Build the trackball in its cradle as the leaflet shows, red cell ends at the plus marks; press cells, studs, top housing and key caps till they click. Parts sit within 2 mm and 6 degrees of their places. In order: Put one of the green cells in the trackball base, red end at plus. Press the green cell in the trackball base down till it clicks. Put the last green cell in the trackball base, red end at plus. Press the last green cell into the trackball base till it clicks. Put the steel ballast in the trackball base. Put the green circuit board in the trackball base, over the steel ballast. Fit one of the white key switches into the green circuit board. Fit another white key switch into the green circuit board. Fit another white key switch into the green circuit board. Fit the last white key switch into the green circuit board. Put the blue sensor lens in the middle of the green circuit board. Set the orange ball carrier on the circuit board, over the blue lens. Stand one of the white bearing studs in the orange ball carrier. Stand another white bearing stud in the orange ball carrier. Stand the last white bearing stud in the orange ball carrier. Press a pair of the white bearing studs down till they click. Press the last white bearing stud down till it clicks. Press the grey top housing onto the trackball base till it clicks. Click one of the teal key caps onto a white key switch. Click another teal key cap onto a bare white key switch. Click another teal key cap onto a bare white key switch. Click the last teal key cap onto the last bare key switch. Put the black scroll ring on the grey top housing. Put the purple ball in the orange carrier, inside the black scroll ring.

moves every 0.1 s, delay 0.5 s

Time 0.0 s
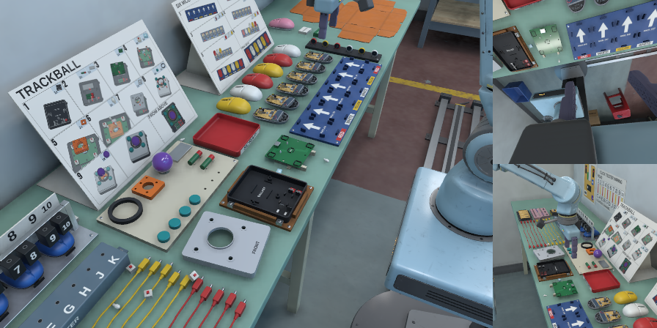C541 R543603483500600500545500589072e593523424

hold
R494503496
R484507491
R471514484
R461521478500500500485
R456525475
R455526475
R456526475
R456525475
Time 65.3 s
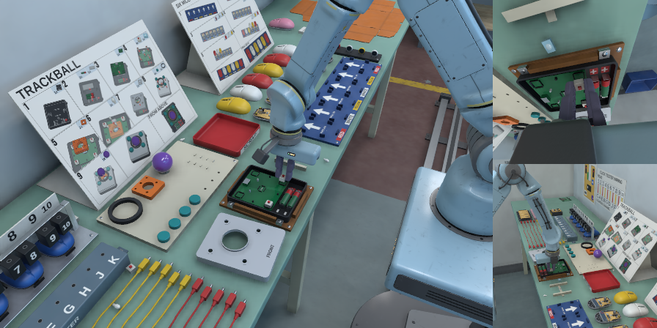C541 R519664429494599487590499455013e556540420

R500505500
R500504500
R500503500
R500502500
hold
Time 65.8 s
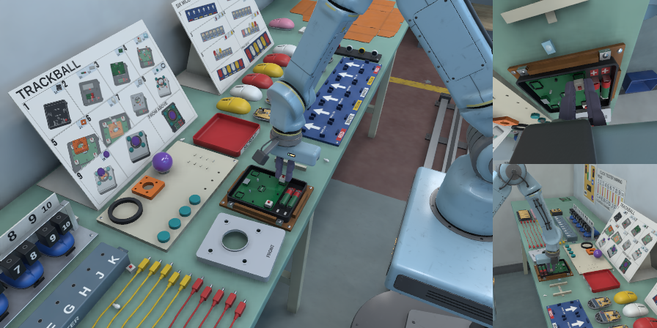C541 R519664430494599487590499456013e555541420

hold
hold
R500500500500500500510
R500500500500500500505
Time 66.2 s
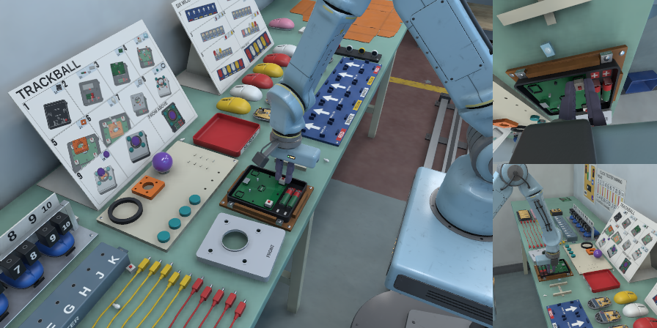C541 R519666430494599487590499455013e554541421

hold
hold
hold
hold
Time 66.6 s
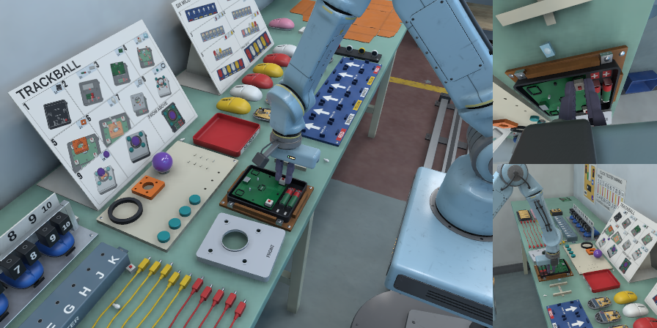C541 R519666430494599487590499455013e554542421

hold
hold
hold
hold
hold
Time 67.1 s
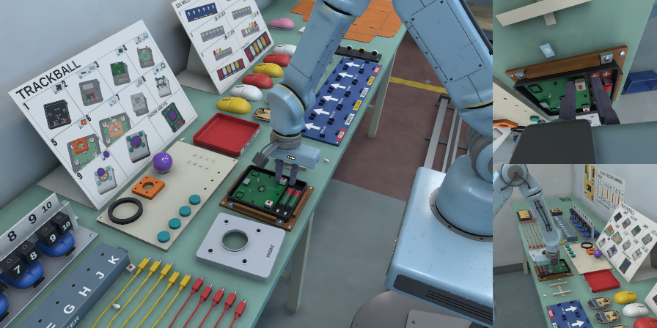C541 R519666430494599487590499455023e554542421

hold
R500500500500500500491
hold
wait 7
R500500501500500500495
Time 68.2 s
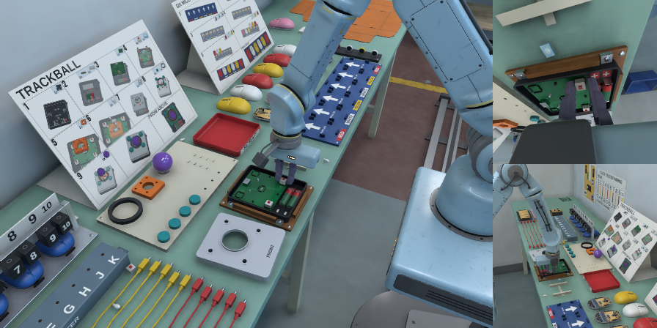C541 R519666430494599487590499455017e554542421

R500500501503501499500
R500500501507501496500
R499500499509501495500
R499500499509501495500
R499500500508501497500
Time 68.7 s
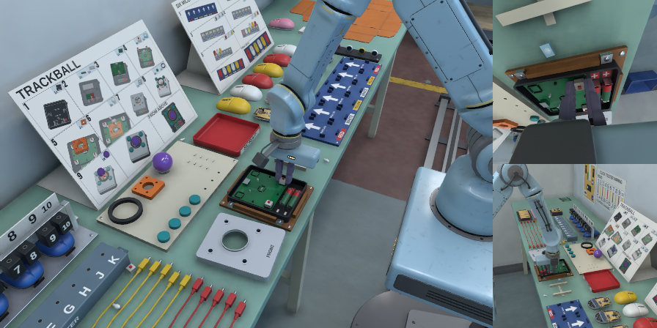C541 R519666430494599487590499455013e554542421

hold
hold
R500500501500500500500
hold
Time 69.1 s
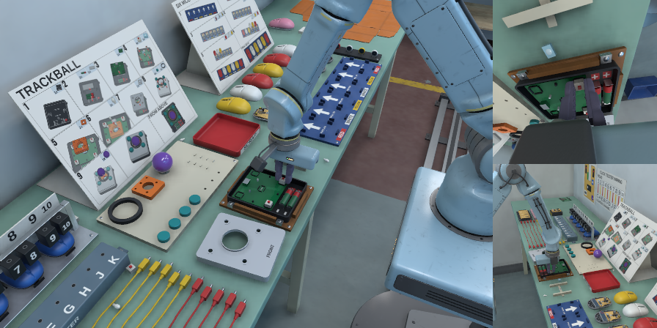C541 R519666430499600495589499454013e552542413

hold
R499500500500500500510
R499500500500500500505
R500500500
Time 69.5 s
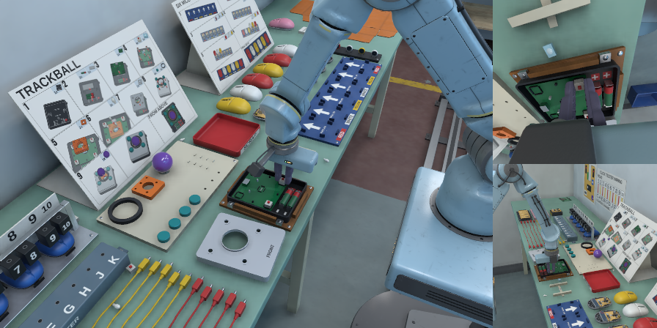C541 R519666430502600502589499454013e550543406

hold
hold
hold
hold
R499499500
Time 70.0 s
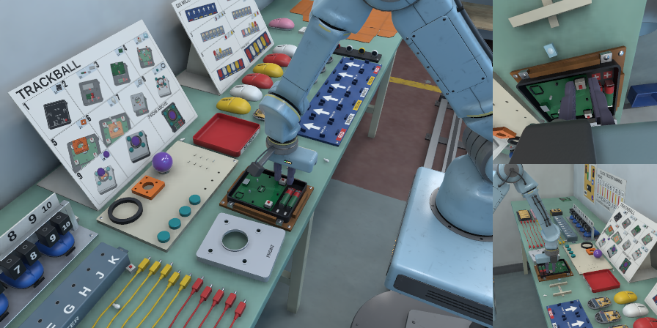C541 R519666430502600502589499454018e550543406

R499494500
R499488499
R495483496500497500500
R488481491500493500507
R474486480500485500500
R461494470500477500500
R455501465500473499500
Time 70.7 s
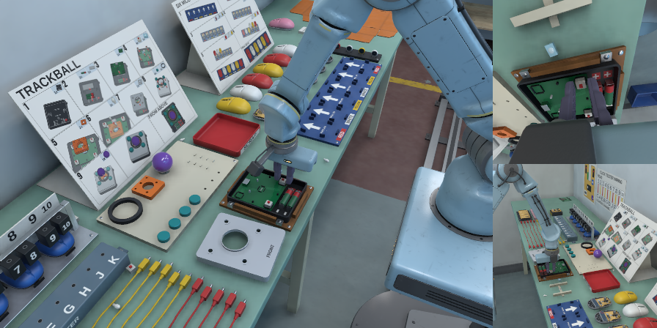C541 R518665430502600502589499454018e551542406

R455502465500473500500
R455502465499473500500
R454502465499473500500
R454503465499473500500
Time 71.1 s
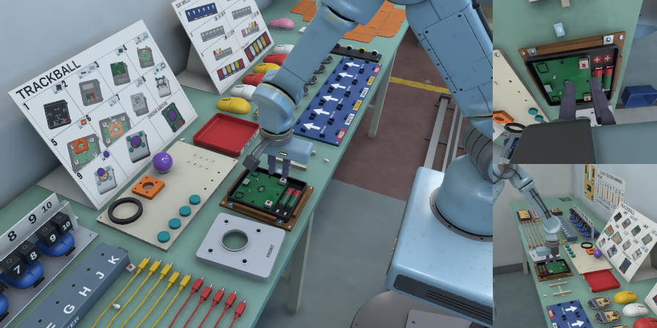C541 R513658425501600502594499465024e554540402

R455503464499473500500
R455503465500473500500
R456502466500473501500
R455502465499473501500
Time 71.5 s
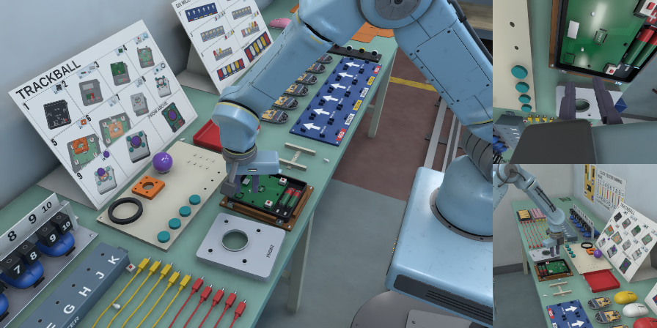C541 R493658410501600502600498505025e546547396

R455503466499474500500
R459503469499476500500
R463502472499478500500
R468501475500481501500
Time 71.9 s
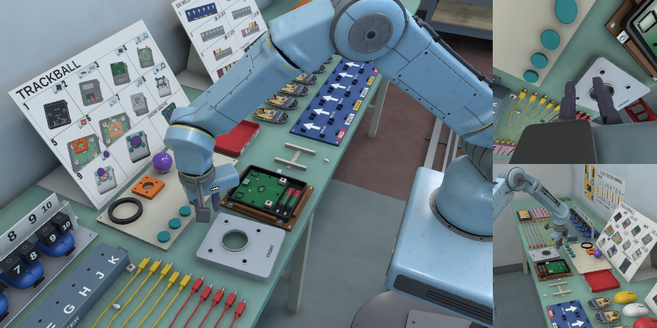C541 R473659395501600502590498544025e537557392

R472502478500484501500
R477502482499487501500
R487503491499493500500
R496503497
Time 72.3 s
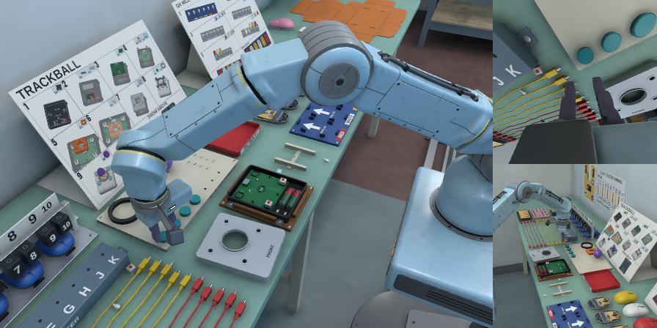C541 R454660380501600501566499575025e527574388

R499501500
R500502500
hold
R500500500
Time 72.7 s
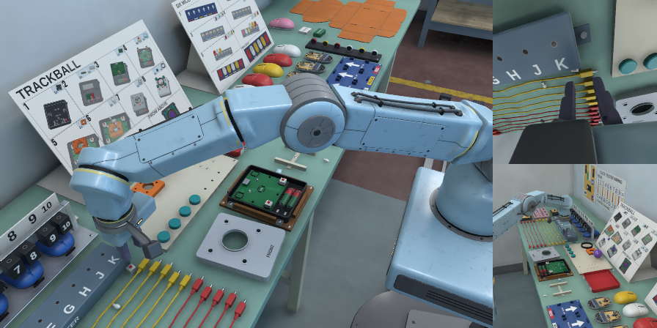C541 R442661371500600501545499589025e521592384

hold
hold
R500507501500501500500
R499514501500503500500
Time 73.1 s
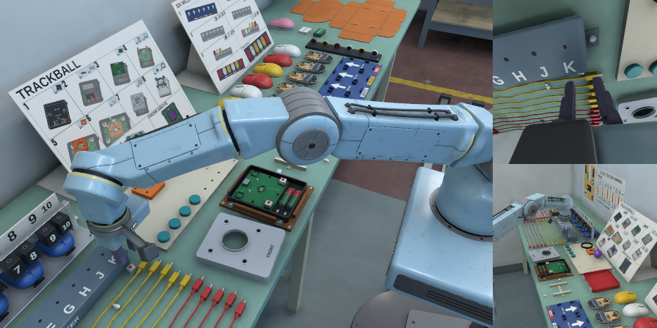C541 R441662370501600500543499590025e520595383

R499517500500503500500
R500515500
R501514500
R500513500
R500508501
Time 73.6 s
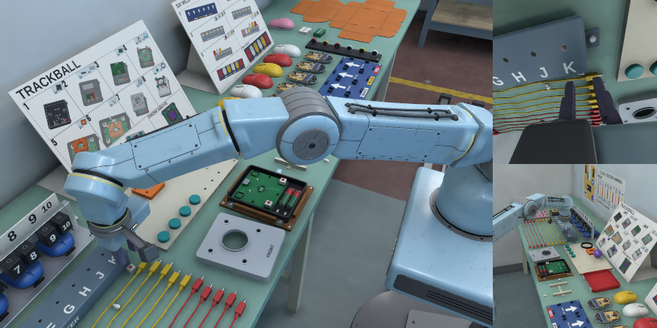C541 R441663370500600500544500590025e520596383

hold
R500500501
R500500501
R500500501500500500484
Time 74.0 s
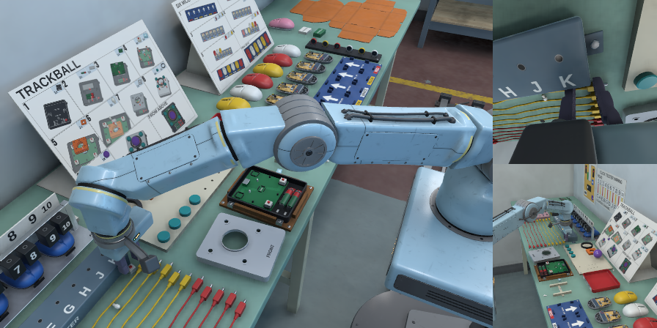C541 R441670370501600500546499589025e519599383

hold
hold
R500500500
hold
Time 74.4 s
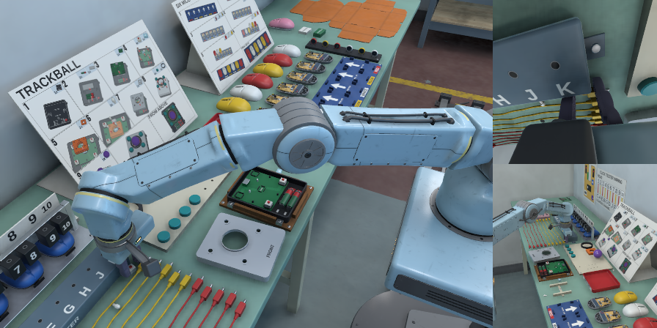C541 R441672370501600500546500589025e519600383

R500500500500500500495
hold
hold
R502489502500501500500
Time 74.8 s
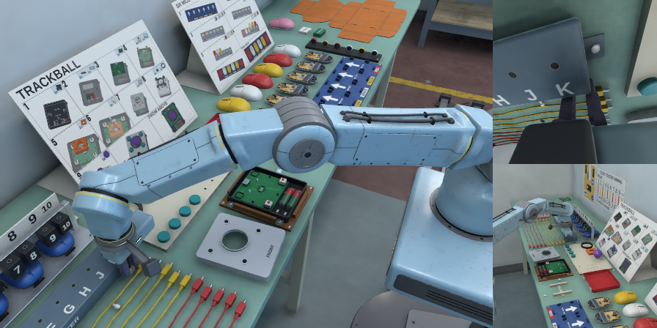C541 R441672371501600500546500589013e519600384

R505478506500504500500
R513477516500510500500
R522484524500516500500
R528488530500520500500
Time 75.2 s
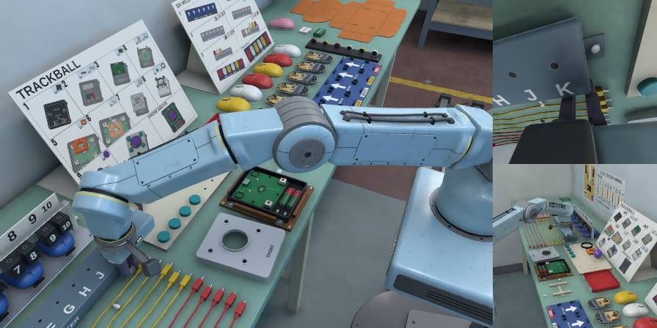C541 R441672371501600500546500589013e519600384

R532493534500523499500
R535497539500526499500e518461519
R537499540500527500500
R538498541500527500500
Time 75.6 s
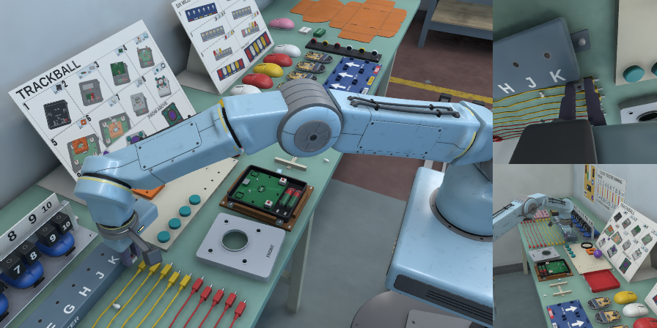C541 R444665374500600500553500585013e521590385

R538499541500527499500
R537499541500527499500
R537499540500527499500
R537498540501527500500
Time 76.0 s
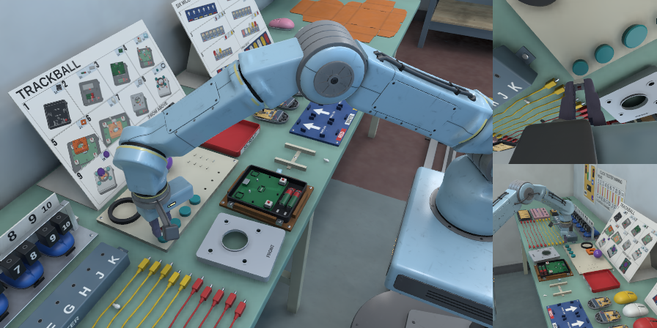C541 R457662389500600500578500562013e528570392

R537498540501526500500
R537498540500526500500
R538499541500527500500
R535502538500525499500
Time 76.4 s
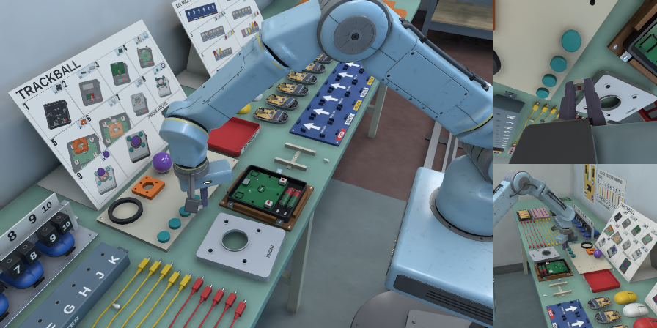C541 R474662406500600500597500525013e536558399

R527507529500520499500
R517509520500513500500
R508507509500506500500
R502504502
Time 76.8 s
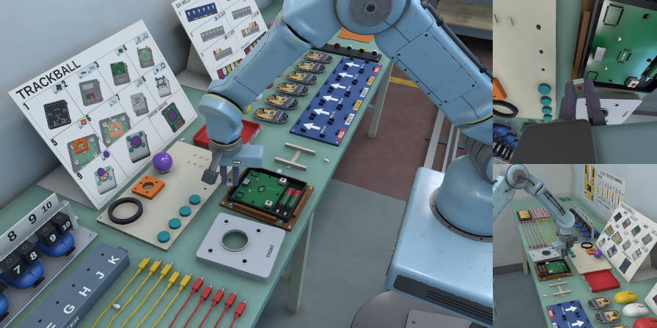C541 R490661424500600500599500485013e543550405

R500503499
hold
hold
hold
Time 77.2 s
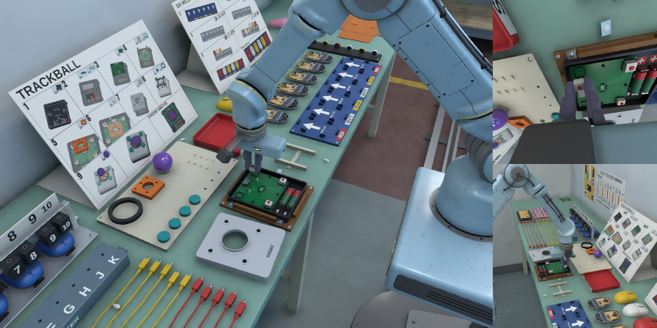C541 R502663437500600500590500456013e545548410

hold
R499502500
R499504500
R500505500
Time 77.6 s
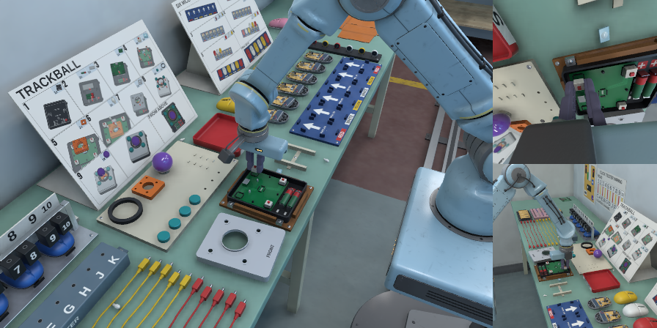C541 R503664437501600500589500455013e545548411

R500505500
R500504500
R500502500
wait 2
R500500500500500500510
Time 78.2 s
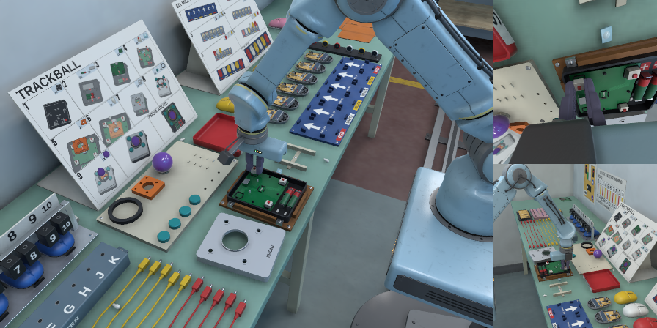C541 R502666438501600500589500455013e544549411

R500500500500500500505
hold
hold
hold
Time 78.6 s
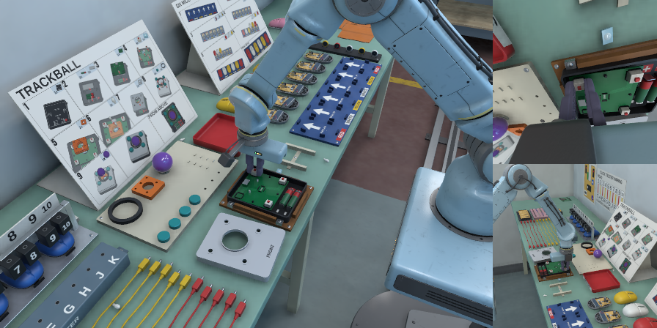C541 R503667437501600500589500455013e544550411

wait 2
R499499501
R499494501
R499488500
R495482498499501501500
R487479495498503503500
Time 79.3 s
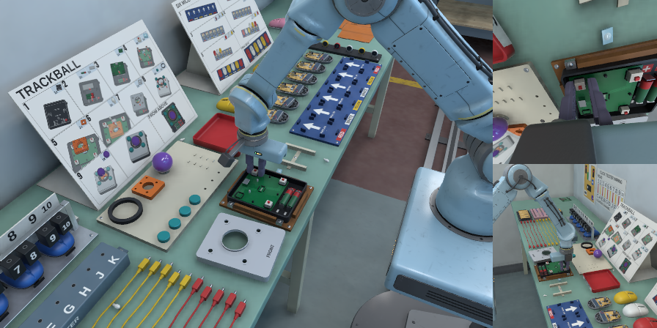C541 R503667437501600500589499455018e544550411

R469484489495508507500
R451491483492512510491
R442498481490514512500
R441499480490514513500
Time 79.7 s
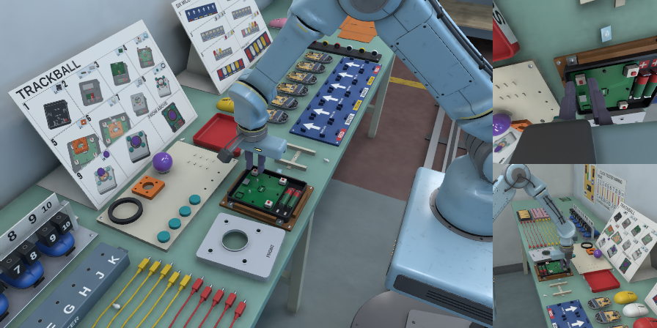C541 R502663438500600500589500455018e545548411

R441499480490514513500
R441500480490514513500
R440500480490515513500
R441500481490515513500
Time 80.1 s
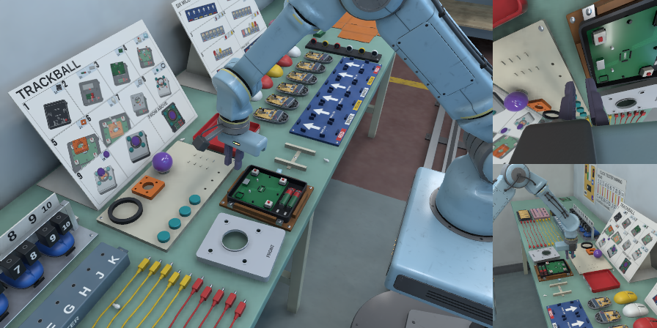C541 R486657432489599492582505443010e545548411

R441500481490514513500
R441500481490514513500
R441499481490514513500
R440499481490515514500
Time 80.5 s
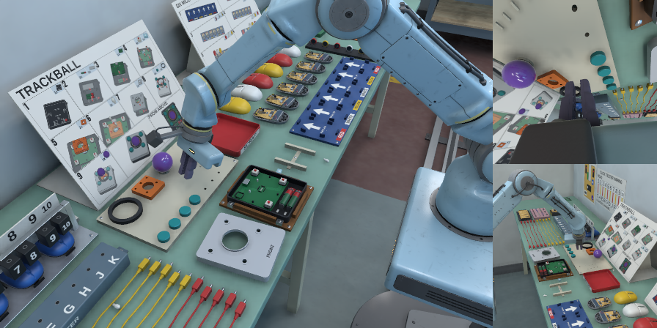C541 R461657423468593483567509426008e538556412

R442502482490514513500
R448506484491513512500
R465512490494509509500
R484517495497504505500
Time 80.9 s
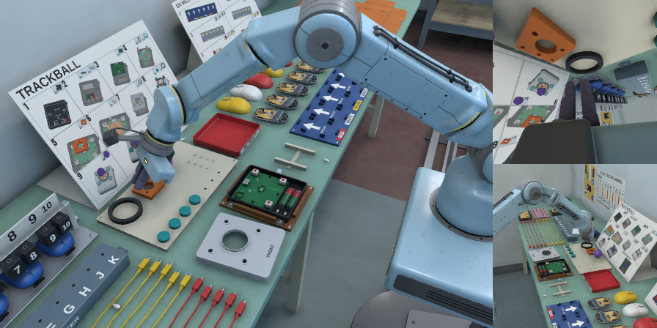C541 R435657415448583479548508412008e530568411

R494513500
R498508501
R500502500
R500502500
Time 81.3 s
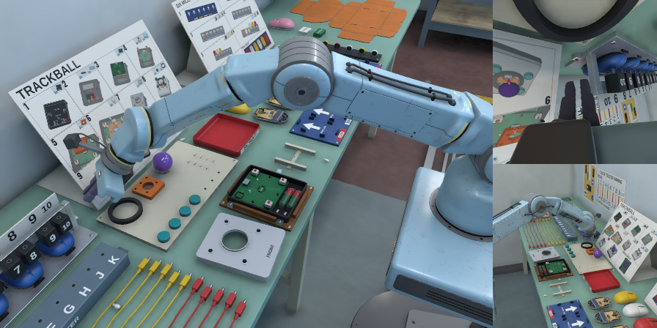C541 R412658408431570480529501404008e521585407

hold
R500501500
hold
hold
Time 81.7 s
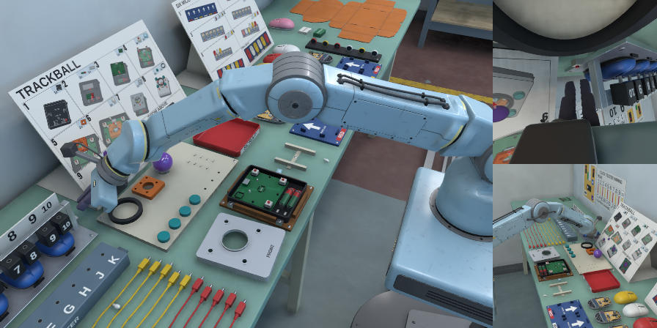C541 R410663407429567481527501404008e519592407

R500500500500500500504
R499501500500501500500
R498502499500502500500
R497504499500502500500
R496504499500503501500
R496504500500503501500
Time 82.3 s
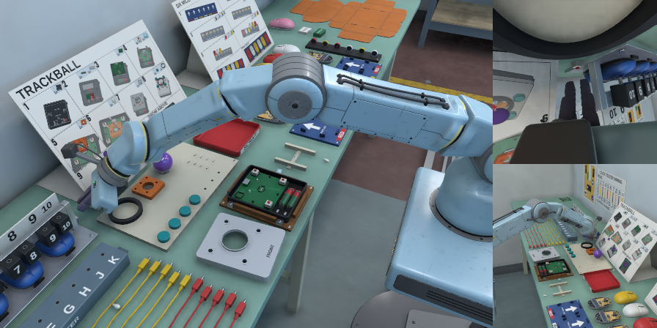C541 R410663407429567481527501404008e519593408

R496503499500503501500
R496504499500503500500
R496504499500502500500
R496504499500502501500
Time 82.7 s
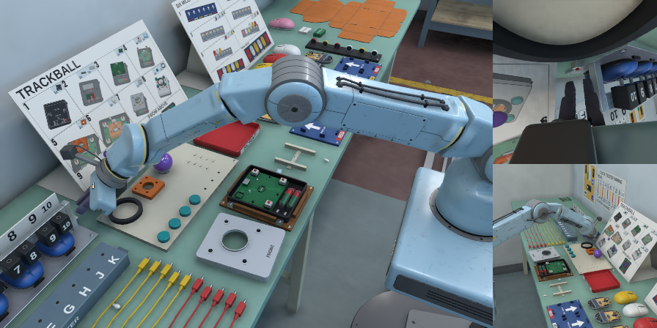C541 R409664407428567482525501403012e519594406

R496504500
R496504499500501500500
R496504499
R496503499
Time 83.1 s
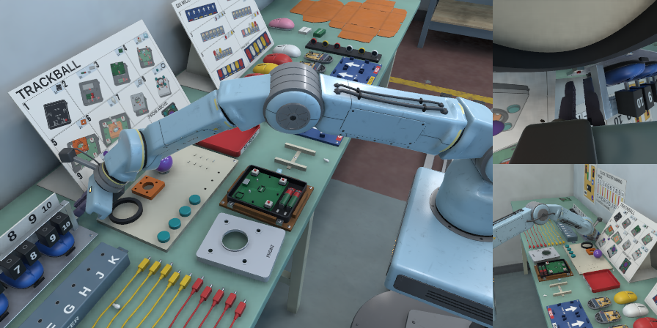C541 R407666407427566486520501402012e518597404

R497503499
R497503500
hold
hold
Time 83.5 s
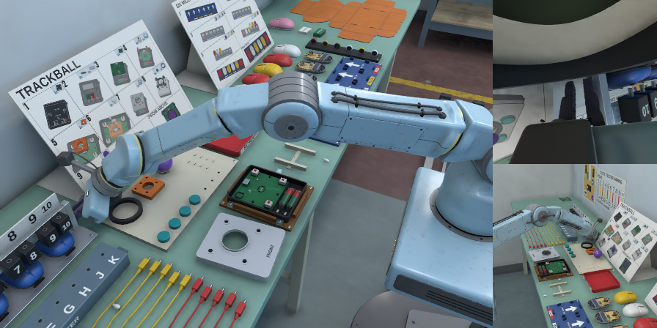C541 R406668407426566487518501402012e517600403

hold
hold
R500500500500500500494
hold
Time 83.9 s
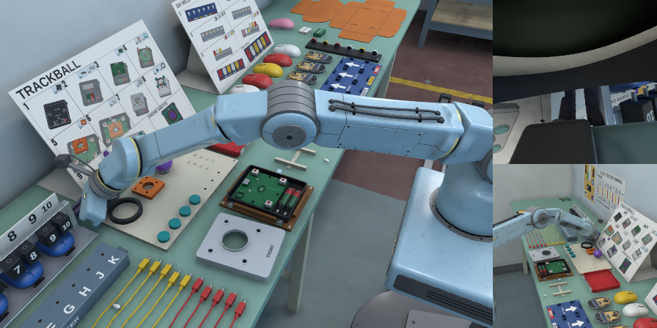C541 R404669406426566487518501402012e517603402

hold
hold
hold
R499500500500500500497
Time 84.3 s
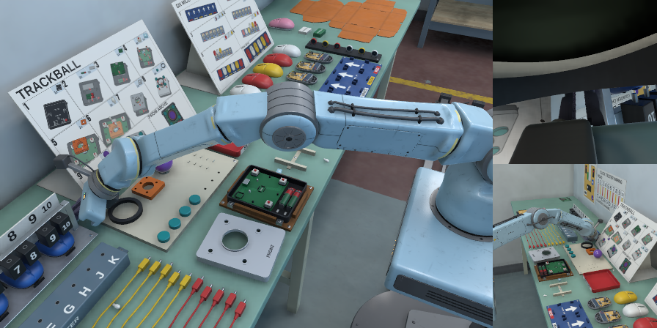C541 R404669406426566487518501402012e517604402

hold
hold
hold
R504497501
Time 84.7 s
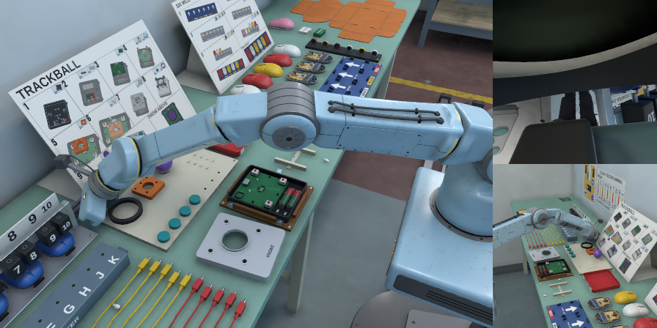C541 R404669406426566487518501402006e517604402

R507494502
R510489502
R512485502500499500500
R517474502500496500500
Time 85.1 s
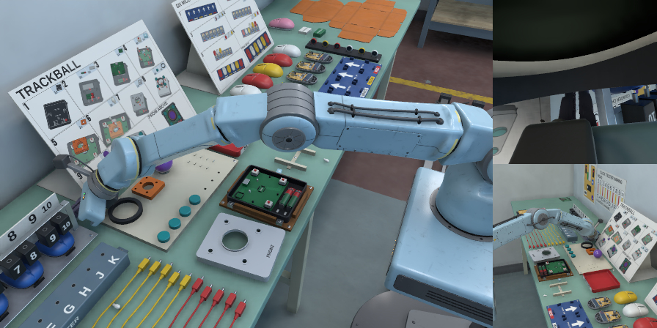C541 R404669406426566487518501402005e516604402

R521468503500492500500
R529476504500485499500e517463538
R536490504500479499500e518473550
R541498505500476500500
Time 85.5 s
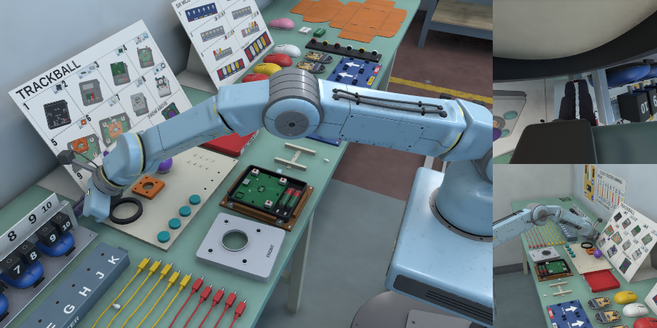C541 R407666407426566487518501402005e518598403

R548500503500472500500
R555501505499468500500
R558503507499466499500
R558504507500466499500
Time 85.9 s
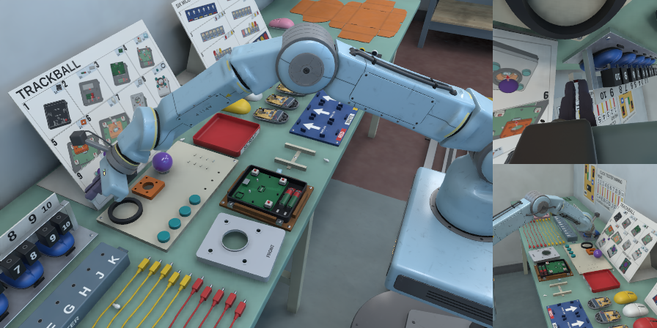C541 R418655408429566475534501406005e523582414

R559504506500466499500
R560503508499466499500
R559504509499466499500
R560504509500466499500
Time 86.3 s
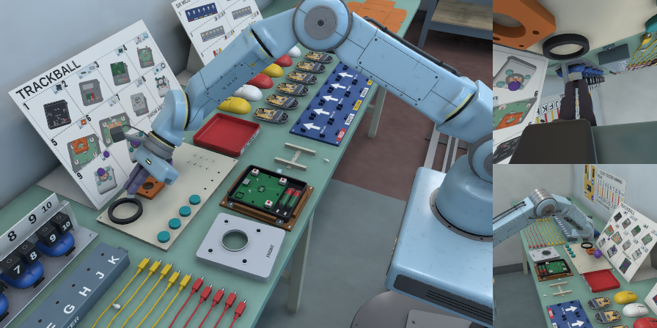C541 R439655410445566448570502428005e532574435

R559504509500466499500
R556506510500468498500
R545510509500474498500
R531512506500482499500
